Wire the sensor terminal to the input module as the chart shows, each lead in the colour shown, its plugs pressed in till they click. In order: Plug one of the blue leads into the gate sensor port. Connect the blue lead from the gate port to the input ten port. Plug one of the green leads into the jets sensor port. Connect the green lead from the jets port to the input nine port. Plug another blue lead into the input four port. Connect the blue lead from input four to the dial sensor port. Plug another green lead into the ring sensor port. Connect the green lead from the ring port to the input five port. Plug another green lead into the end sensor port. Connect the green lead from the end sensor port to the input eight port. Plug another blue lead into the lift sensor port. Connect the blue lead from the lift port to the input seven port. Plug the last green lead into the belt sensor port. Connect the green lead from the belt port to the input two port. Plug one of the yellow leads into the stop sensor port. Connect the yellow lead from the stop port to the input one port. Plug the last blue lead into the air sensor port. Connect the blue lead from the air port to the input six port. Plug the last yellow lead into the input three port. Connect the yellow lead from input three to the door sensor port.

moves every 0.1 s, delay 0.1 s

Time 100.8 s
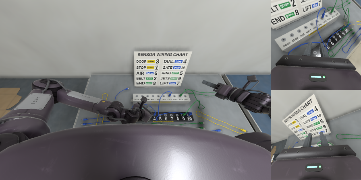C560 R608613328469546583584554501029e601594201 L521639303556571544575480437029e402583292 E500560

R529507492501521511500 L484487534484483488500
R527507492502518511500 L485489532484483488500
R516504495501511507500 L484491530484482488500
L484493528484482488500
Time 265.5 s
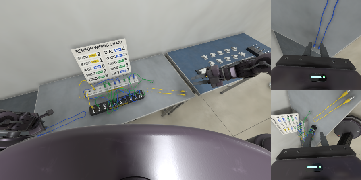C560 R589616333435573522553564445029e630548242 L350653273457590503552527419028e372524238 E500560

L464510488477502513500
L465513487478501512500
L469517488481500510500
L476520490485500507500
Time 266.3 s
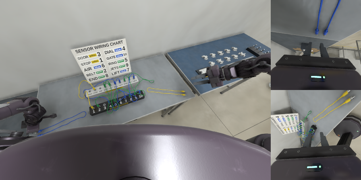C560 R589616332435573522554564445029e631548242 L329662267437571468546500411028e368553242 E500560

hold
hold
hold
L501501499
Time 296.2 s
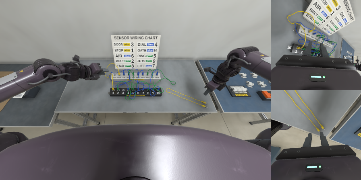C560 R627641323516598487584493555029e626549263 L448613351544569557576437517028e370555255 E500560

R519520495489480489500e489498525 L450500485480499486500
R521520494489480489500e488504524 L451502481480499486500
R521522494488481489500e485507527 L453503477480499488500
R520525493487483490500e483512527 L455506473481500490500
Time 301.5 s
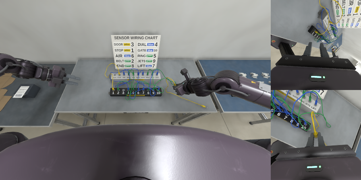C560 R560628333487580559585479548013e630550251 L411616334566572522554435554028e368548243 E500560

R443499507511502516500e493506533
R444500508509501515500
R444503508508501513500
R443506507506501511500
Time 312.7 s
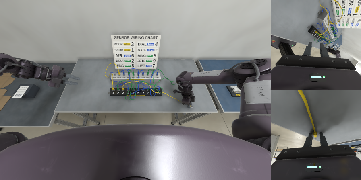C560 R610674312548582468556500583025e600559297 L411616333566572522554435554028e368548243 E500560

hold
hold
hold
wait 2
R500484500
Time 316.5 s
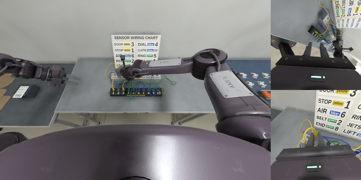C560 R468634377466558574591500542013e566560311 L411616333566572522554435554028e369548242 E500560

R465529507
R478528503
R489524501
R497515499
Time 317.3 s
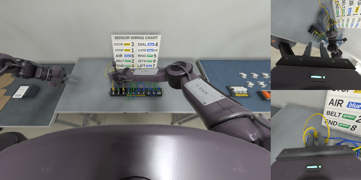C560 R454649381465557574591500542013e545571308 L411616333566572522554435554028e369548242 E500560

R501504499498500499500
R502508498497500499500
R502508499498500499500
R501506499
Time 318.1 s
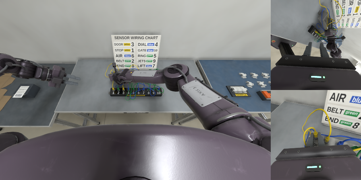C560 R454653381466559573591500542013e542574307 L411616333566572522554435554028e369548243 E500560

R503512497499500499500
R503513496
R503510496
hold
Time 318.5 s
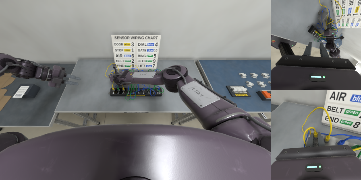C560 R454655381466558574591500542013e542575307 L411616334566572522554435554028e369548243 E500560

R502506497
R502502498
R501501498
hold
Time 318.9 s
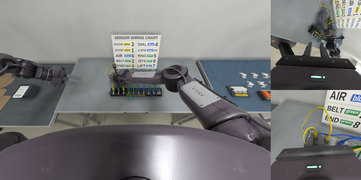C560 R454654381466560573591500542013e542574306 L411617333566572521554435554028e369548243 E500560

R502501498
hold
R502501498499500499516
hold
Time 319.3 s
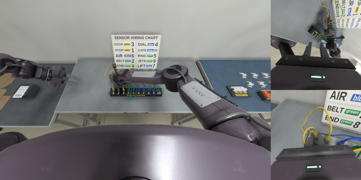C560 R454654381466560573591500542013e542574306 L411616333566572522554435554028e369548243 E500560

hold
hold
R501499499
hold
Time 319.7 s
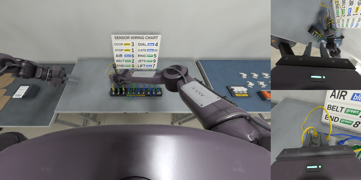C560 R454655381467560572591499542029e542574306 L411616333566572522554435554028e369548242 E500560

R502496497
R506487488
R510475480
R510463480
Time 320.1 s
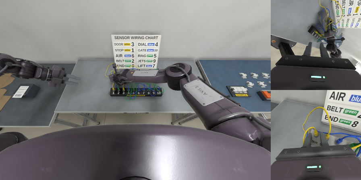C560 R456651377467561572591499542029e545573307 L411616333566572522554435554028e369548242 E500560

R507455482
R503451479500499501500
R501448472500497501500
R500451465500496500500
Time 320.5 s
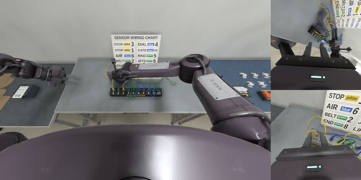C560 R458632368466560572590500543029e556565310 L411616333566572521554435554028e369548242 E500560

R501458461500495500500
R500468456500494500500
R498476452500493500500e505497500
R496485448500491500500e502498500
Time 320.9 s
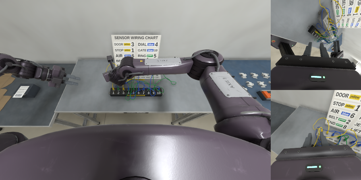C560 R457615348459560568585500552029e564560311 L411616333566572522554435554028e369548243 E500560

R495493445500490500500
R495505445500491500500
R495516449500491500500
R496526461500493500500
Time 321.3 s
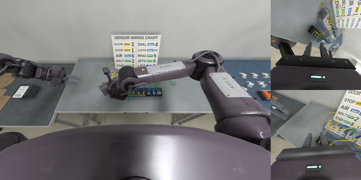C560 R455615327450560562578500563029e564562311 L411616333566572522554435554028e369548243 E500560

R497530474500496500500
R499519487500498500500
R501506496
hold
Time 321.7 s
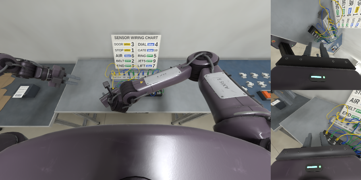C560 R454625318447560560575500567029e562562311 L411616333566572522554435554028e369548243 E500560

hold
hold
hold
hold
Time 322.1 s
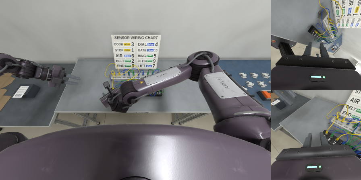C560 R454625318447560559574500567029e562562311 L411616333566572522554435554028e369548243 E500560

hold
hold
hold
hold
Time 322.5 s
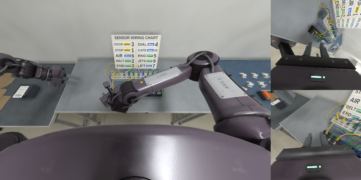C560 R454625318447560559574500567029e562562311 L411616333566572522554435554028e369548243 E500560

done
